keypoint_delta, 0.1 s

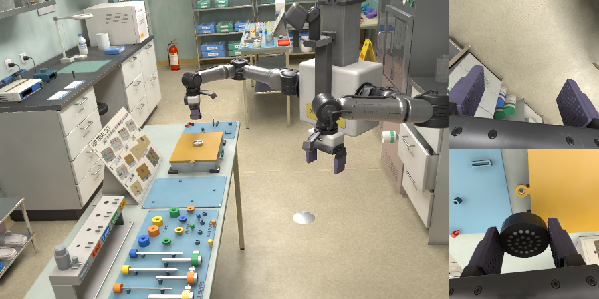R -200 713 1999, 0 100 0, 0 0 -100, 57. L 255 600 1164, 0 100 0, -62 0 78, 94. Base. Camera 864, -3 42 91, 100 8 0

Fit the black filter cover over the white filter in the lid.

R503500446480500491523499509 L500500500 B500500500
